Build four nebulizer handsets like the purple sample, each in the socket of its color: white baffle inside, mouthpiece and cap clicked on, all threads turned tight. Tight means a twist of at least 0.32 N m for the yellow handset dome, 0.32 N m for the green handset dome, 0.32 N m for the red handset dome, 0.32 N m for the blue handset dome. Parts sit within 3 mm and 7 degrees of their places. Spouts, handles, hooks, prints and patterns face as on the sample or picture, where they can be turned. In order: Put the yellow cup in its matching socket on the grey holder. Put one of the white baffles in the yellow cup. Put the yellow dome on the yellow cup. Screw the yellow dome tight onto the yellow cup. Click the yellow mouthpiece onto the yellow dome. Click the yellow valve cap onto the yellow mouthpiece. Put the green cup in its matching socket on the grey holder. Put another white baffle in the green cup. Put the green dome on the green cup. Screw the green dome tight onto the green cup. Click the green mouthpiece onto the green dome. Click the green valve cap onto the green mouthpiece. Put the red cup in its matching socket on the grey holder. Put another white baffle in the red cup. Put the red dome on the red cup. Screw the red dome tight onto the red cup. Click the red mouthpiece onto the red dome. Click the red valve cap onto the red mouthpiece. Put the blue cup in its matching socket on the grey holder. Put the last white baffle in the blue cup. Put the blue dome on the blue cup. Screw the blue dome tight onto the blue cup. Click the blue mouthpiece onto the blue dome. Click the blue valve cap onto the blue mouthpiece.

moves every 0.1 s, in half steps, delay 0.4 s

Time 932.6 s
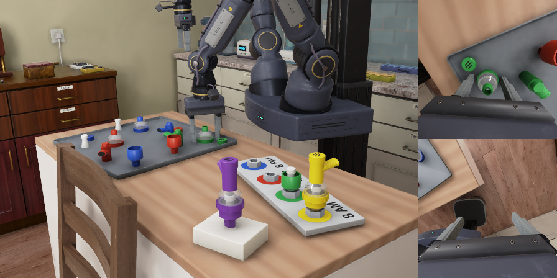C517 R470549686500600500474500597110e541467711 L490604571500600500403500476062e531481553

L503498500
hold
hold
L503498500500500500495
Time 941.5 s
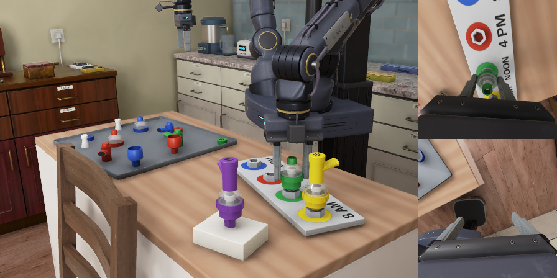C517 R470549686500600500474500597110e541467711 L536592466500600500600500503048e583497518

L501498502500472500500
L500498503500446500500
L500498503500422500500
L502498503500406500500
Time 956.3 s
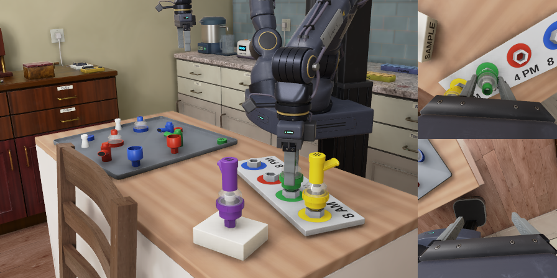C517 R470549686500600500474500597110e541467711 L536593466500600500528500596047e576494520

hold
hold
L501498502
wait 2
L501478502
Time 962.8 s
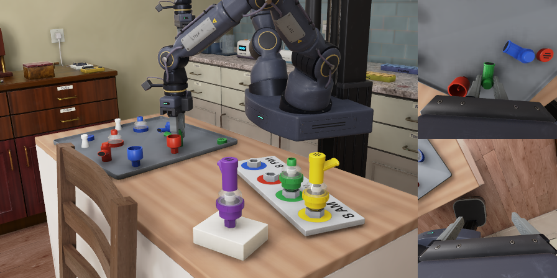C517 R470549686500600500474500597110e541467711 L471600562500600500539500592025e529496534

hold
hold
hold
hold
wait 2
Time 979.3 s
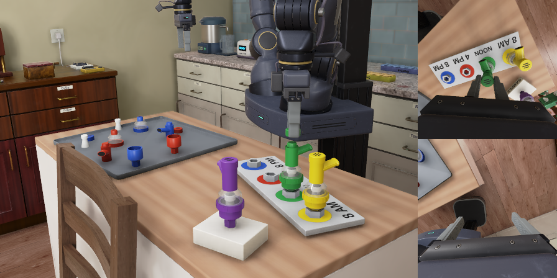C517 R470549686500600500474500597110e541467711 L536570466500600500491500400028e567482532

hold
L500498503
L501498504
hold
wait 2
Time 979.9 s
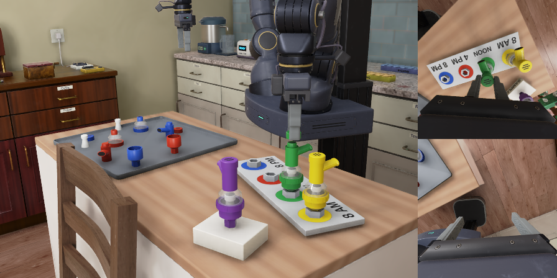C517 R470549686500600500474500597110e541467711 L536570466500600500491500400028e567482532

L500506503
L500514503500498500500
L501518502
L501520502
L502520503
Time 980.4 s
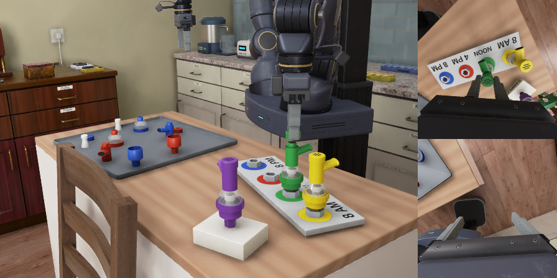C517 R470549686500600500474500597110e541467711 L536570466500600500491500400028e567482532

L501518502
hold
L502520503
hold
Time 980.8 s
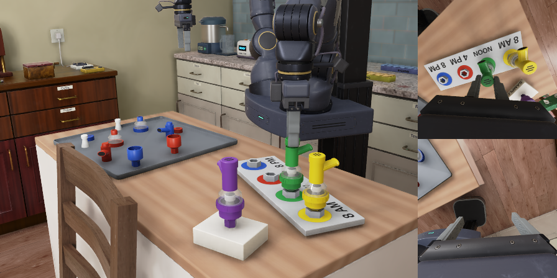C517 R470549686500600500474500597110e541467711 L536574466500600500492500400028e566483531

hold
L503528500
L503536500
L502542503
L504542502
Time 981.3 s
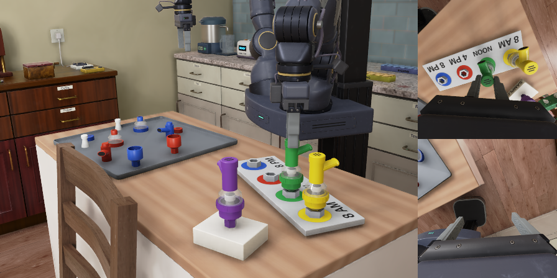C517 R470550687500600500474500597110e541467711 L536574466500600499492499400028e566483531

L504532502
L504518502
L504510502
L502504503
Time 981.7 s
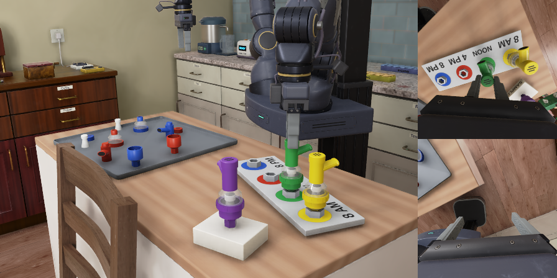C517 R470550687500600500474500597110e541467711 L536574466499600498492498400028e566483531

L502502503
hold
hold
L504502502502500499512
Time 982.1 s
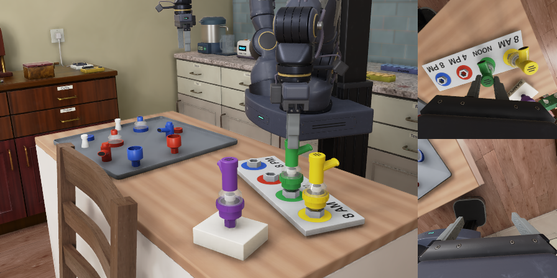C517 R470549686500600500474500597110e541467711 L536574466499600499492499400028e566483531

hold
hold
hold
hold
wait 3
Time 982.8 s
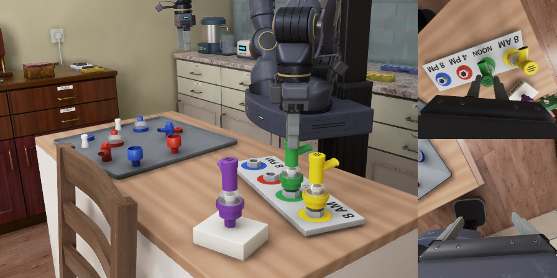C517 R470549686500600500474500597110e541467711 L536574466500600500492500400031e566483531

L501480504500502500514
L496460508
L482448526500506500500
L466450545500512500500
L451462564500518500500e511476532
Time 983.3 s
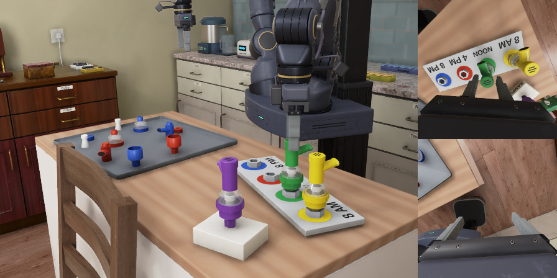C517 R470549686500600500474500597110e541467711 L536574466500600500492500400047e566483531

L440480577500524500500
L436494582500528500500
L435502583501528502500
L435508581501528502500
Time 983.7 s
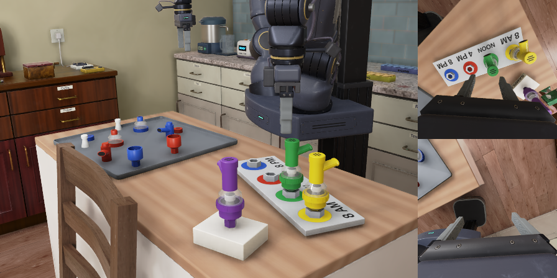C517 R470549686500600500474500597110e541467711 L530564473500600500485500401054e567478537

L437512579500530500500
L435516581500530500500
L437518579500530500500
L438520581501530502500
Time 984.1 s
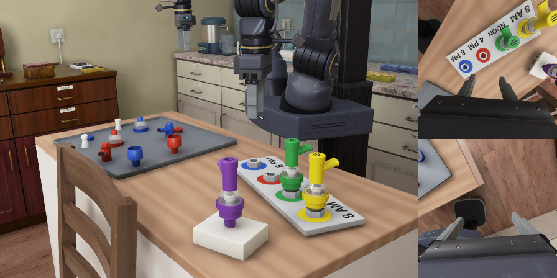C517 R470549686500600500474500597110e541467711 L516563490500600500465500406054e567475542

L438520578501528502500
L437522579500530500500
L437524579500530500500e459516488
L437526579501530502500
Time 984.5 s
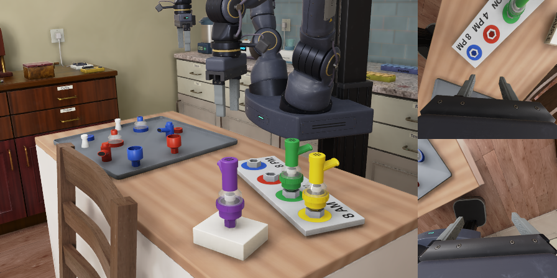C517 R470549686500600500474500597110e541467711 L501567508500600500444500417054e562475543

L438528578501530502500
L440534577500530500500
L442538573500528500500
L451542561501524502500
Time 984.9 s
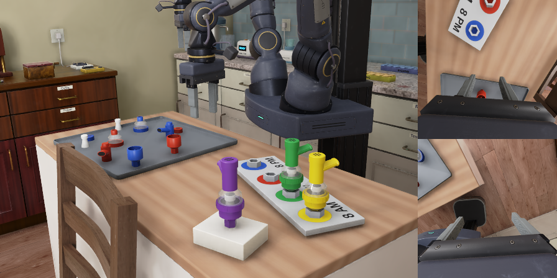C517 R470549686500600500474500597110e541467711 L487573525500600500427500432054e553478541

L461544549501520502500
L479538528500512500500
L491532514498508501500
L498516504
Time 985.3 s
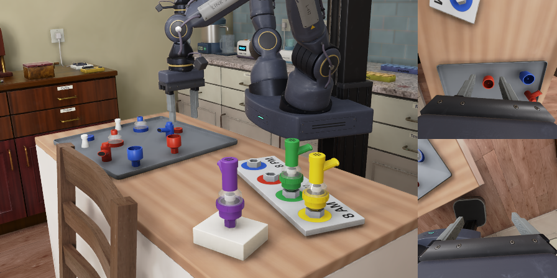C517 R470549686500600500474500597110e541467711 L474581541501600500414500450054e540483541

hold
L503498500
L503500500
L502502499
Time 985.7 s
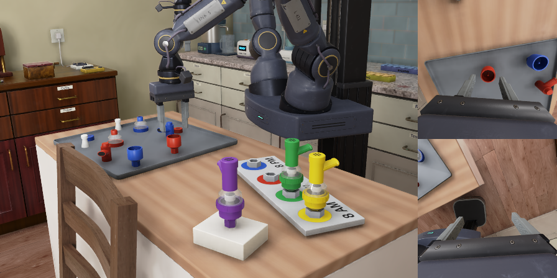C517 R470549686500600500474500597110e541467711 L469589547500600500409500458054e534486541

L502520499e492514489
L502538499
L500540500
L500530500
L503518500
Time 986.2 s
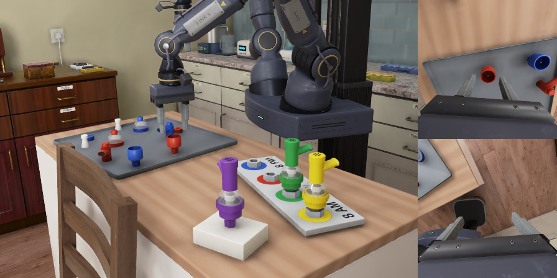C517 R470549686500600500474500597110e541467711 L469590547500600500409500458054e534488540

hold
hold
hold
L500498500500500500482
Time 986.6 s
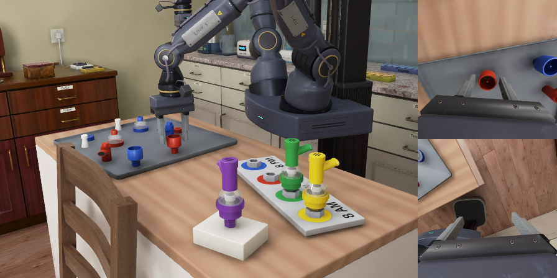C517 R470549686500600500474500597110e541467711 L469598547500600500409500458054e530491539

hold
hold
hold
hold
hold
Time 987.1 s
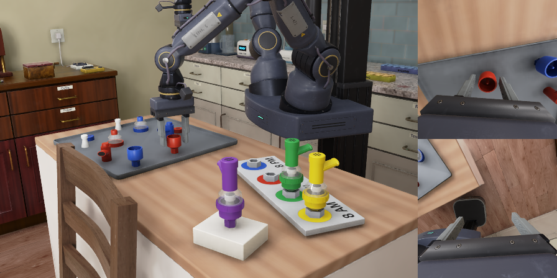C517 R470549686500600500474500597110e541467711 L469598546500600500409500457054e530491539

hold
hold
L503498500500500500497
hold
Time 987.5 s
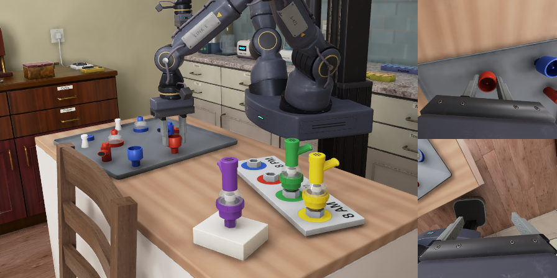C517 R470549686500600500474500597110e541467711 L469598546500600500409500458038e530491539

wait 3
L504482499
L510466493
L528456474
L550454453
L565460439
L569470436
L571476432
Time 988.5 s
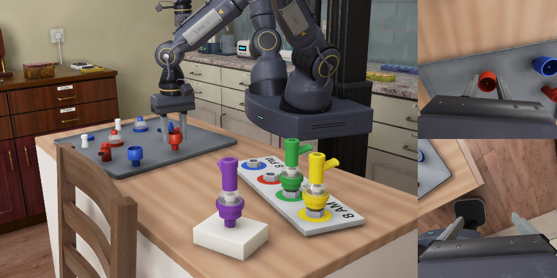C517 R470549686500600500474500597110e541467711 L471593545500600500409500458038e535487539

L571480432
L571484432
L571486432e552490496
L575486430
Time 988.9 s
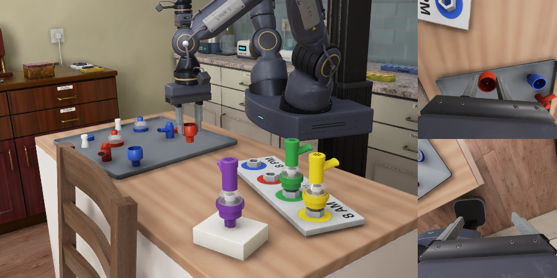C517 R470549686500600500474500597110e541467711 L485585532500600500409500457038e550481538

L573488431
L574492428
L571496432
L573500431
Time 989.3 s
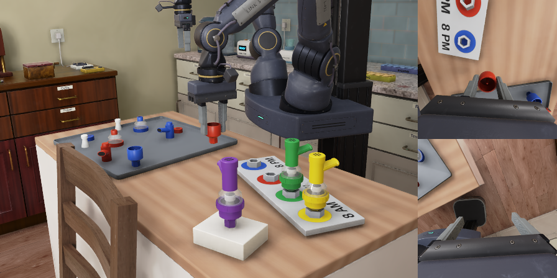C517 R470549686500600500474500597110e541467711 L500582516500600500410500457038e562478538

L568508434
L560520443
L549530456
L531530475
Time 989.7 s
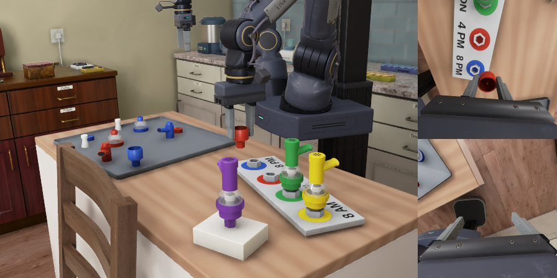C517 R470549686500600500474500597110e541467711 L516581500500600500409500458038e568477538

L514526489
L504514499
L501504502
hold
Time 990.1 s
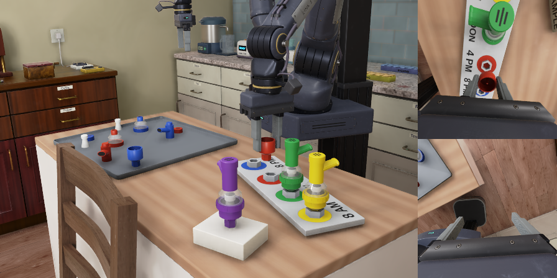C517 R470549686500600500474500597110e541467711 L528586489500600500410500457038e569480534

hold
L500508500
L500516500
L500516500
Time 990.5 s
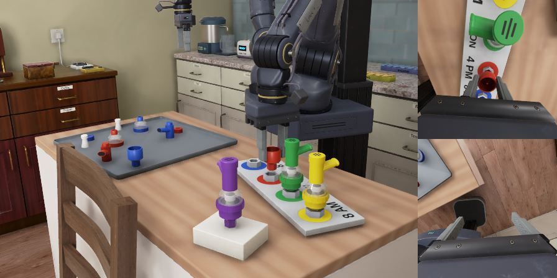C517 R470549686500600500474500597110e541467711 L529589488500600500409500457038e569481533

L501512502500504500500
L501506502500520500500
L503502500500536500500
L503500500500546500506e512506493
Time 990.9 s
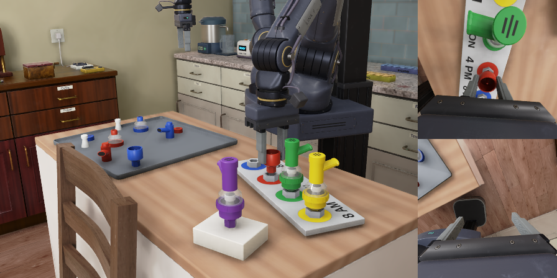C517 R470549686500600500474500597110e541467711 L529592488500600500409500457038e568482532

L502500503500552500500
L502500503500554500500
L502500503500552500500
L502498503500552500500
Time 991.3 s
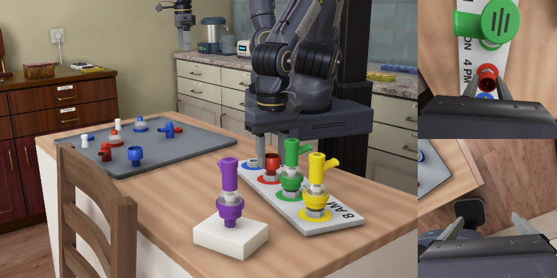C517 R470549686500600500474500597110e541467711 L528593488500600500403500474040e569483531

L504498502500552500500
L504498502500554500500
L504500502500552497500
L504500502499544498500
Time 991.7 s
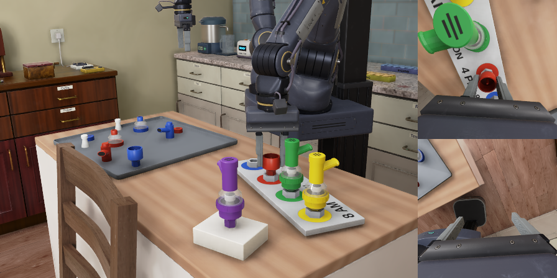C517 R470549686500600500474500597110e541467711 L528593488500600500401500512039e571483530

L504500502500530500500
L503508500500506500500
L504516502502488499500
L503514500502486499500
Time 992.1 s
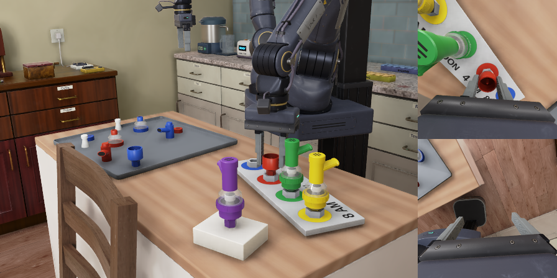C517 R470549686500600500474500597110e541467711 L528593488500600500412500548039e572484529

hold
hold
L504502502500498500513
hold
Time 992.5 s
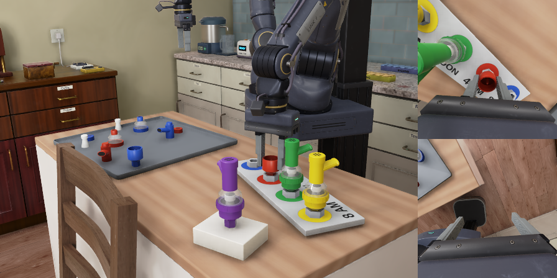C517 R470549686500600500474500597110e541467711 L528595488500600501413499550038e572485528

hold
L503502500499500498500
hold
hold
hold
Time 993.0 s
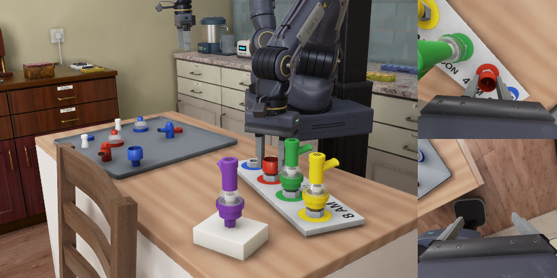C517 R470549686500600500474500597110e541467711 L529595488500600501412500548045e572485528

hold
L501480502
L500460503
L484440509
L465432516e504480522
